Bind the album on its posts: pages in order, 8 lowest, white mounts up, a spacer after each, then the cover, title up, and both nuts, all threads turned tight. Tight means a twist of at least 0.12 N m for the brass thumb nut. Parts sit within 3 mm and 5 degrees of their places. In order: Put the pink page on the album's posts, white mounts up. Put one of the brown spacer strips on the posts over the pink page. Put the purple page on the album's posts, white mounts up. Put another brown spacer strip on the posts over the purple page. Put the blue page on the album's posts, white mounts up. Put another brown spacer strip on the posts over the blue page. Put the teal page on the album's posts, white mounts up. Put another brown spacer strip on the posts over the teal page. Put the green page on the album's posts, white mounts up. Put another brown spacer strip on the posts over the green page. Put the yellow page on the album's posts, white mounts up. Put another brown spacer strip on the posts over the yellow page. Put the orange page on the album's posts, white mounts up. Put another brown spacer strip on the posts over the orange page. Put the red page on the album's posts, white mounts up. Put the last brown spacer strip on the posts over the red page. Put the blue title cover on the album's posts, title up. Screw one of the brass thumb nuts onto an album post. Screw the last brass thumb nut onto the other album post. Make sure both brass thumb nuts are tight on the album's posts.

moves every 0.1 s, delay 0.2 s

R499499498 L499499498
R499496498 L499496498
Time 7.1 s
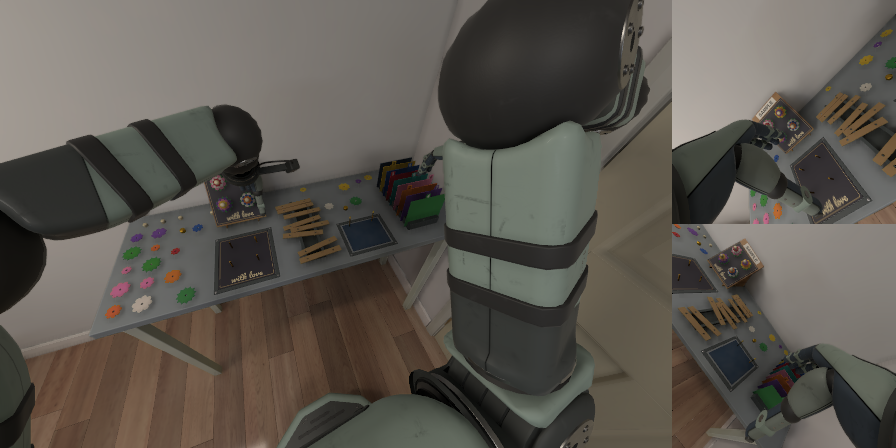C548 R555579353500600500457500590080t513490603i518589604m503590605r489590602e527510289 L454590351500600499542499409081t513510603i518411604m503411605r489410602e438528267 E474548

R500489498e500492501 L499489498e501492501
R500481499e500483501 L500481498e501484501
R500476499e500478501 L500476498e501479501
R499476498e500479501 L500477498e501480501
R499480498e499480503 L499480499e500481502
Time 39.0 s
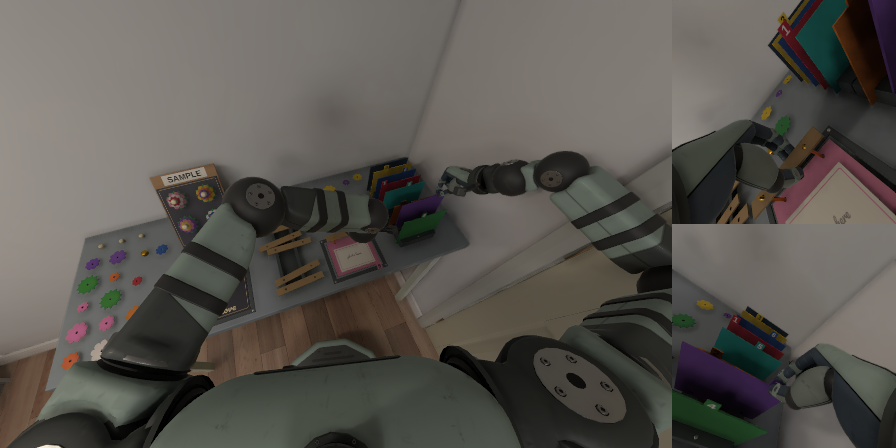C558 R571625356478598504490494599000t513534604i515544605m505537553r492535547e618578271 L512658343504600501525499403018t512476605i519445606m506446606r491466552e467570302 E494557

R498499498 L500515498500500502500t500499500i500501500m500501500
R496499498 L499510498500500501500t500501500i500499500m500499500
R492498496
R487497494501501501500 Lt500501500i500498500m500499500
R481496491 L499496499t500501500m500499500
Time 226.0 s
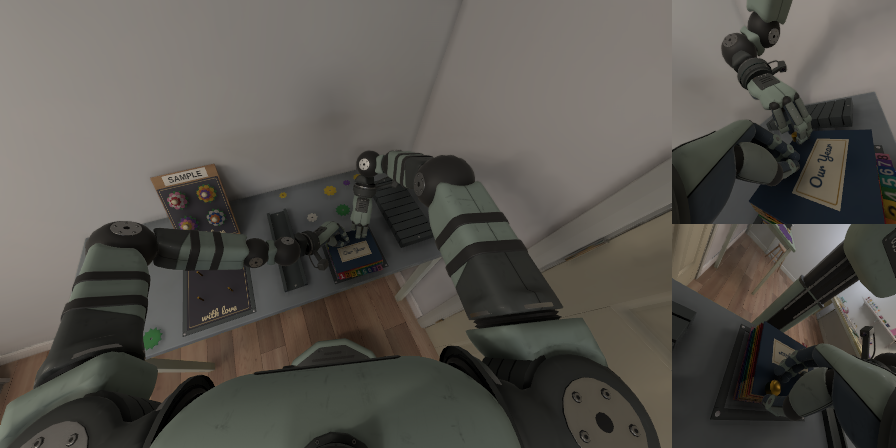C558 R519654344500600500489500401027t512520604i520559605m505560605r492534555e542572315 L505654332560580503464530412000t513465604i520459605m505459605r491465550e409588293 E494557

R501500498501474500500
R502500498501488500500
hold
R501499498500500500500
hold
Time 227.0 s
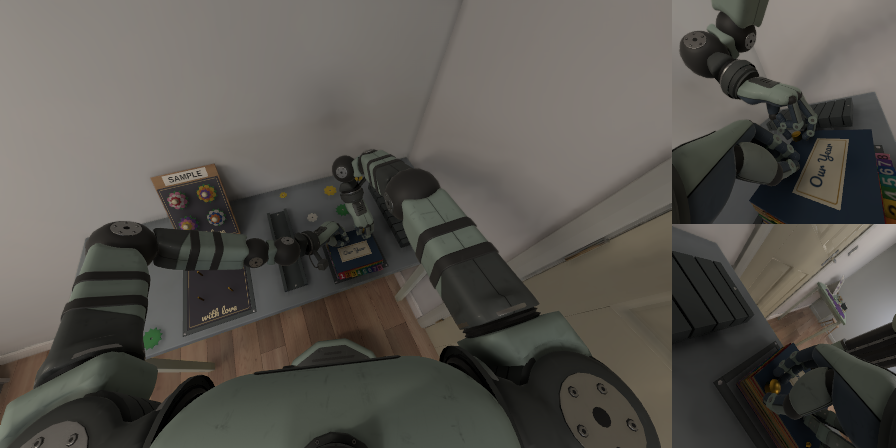C558 R519654345500600500548500412021t513523605i520556605m505556605r492534555e531577313 L505654332560580503464530412000t513465604i520459605m505459605r491465550e409588294 E494557

Ri500495500m500495500 L499503499
R501500498500501500500i500495500m500495500 L499503498
R501500498500503500500i500499500m500494500 L499504498
R500500499500510500500t501504499i500498499m500498499
R500500499500526500500t502515496i499494497m499494496r500500499
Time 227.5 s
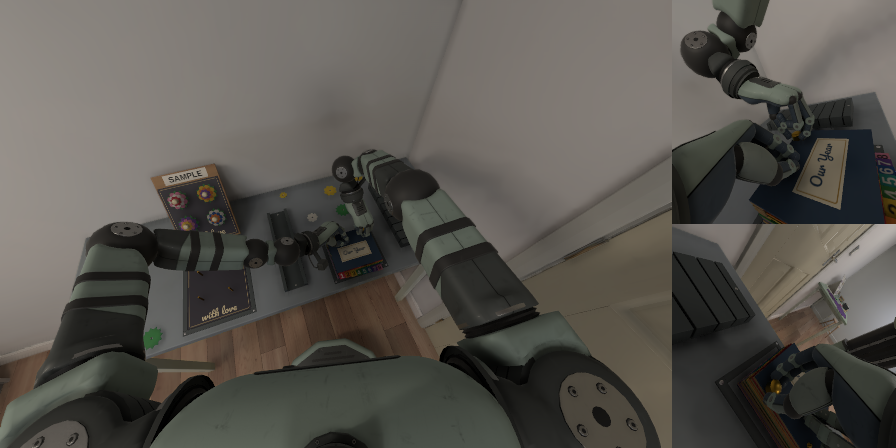C558 R519654345500600501548500412015t512522605i520550606m505550606r492534555e531577313 L505655333560580503464531412000t513465604i520459605m505459605r491465550e409588294 E494557

R501500499500541500500t503524491i498488495m499490494r500500497
R502499499500550500500t503522492i498489496
R501499499500552500500t503518494i498492497m500492496
R501498499500553500500t504520493i497491497m499490495r500500498
R501498499500554500500t505523491i497490496m499489494r500500498
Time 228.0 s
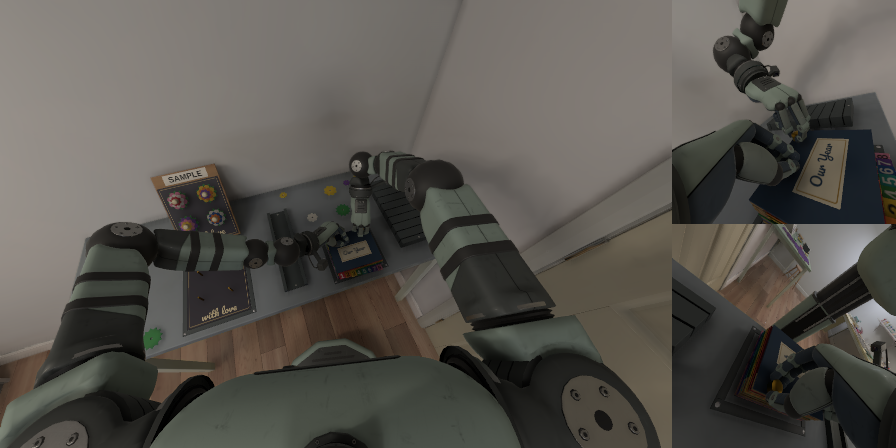C558 R519654345500600500489500401010t511526604i521547605m505549605r492534553e540574315 L505655332560580503464531412000t513465604i520459605m505459604r491465550e409588294 E494557

R501499499500555499500t505526489i497488495m499487493r500500498
R501499499500551499500t507525490r500500498
R501499499500541500500t507523491i498489496m500488494r500500498
R501499500500528500500r500501498
R501499500500514500500t507525490i497489495m500487494r500501498
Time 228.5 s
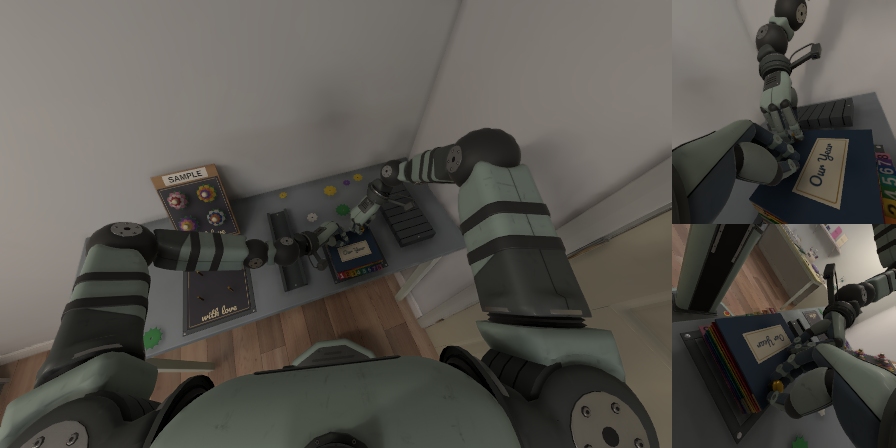C558 R519655345501600500413501450009t510526604i520547605m504549605r492534550e552559315 L505655333560580503464531412000t513465604i520459605m506458605r491465550e409588294 E494557

Rm500487493
Rr500501499
hold
hold
R501499498500512500500t505526488i498485494m499486493r500501499
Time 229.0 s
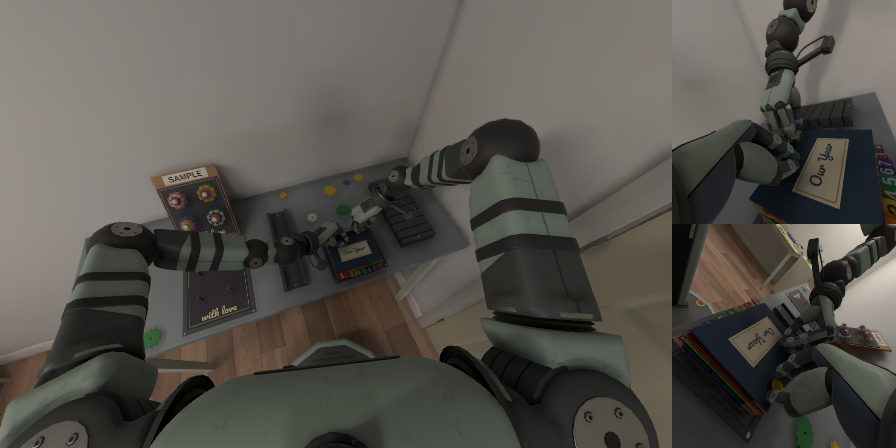C558 R519655345500600499405500467010t512526604i520549605m506549605r492535547e556555314 L505655332560580503464531412000t513465604i520459605m506458605r491465550e409588294 E494557

R501499498500526499500t505527488
R501499498500539499500
R502499497500547499500t507528487i495487494m496486493
R502499497499548499500m495484492
R501499498499544499500e505488495
